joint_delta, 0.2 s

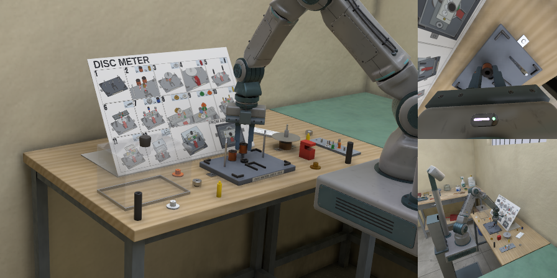R joints -41 39 -32 111 32 38 34, 517 135 54, 0 0 -100, -70 -71 0, 24. Torso joints 557. Base. Camera -737 1322 631, 73 -61 -31, -63 -78 5

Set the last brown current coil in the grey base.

R504505505501504493497496 B500500500
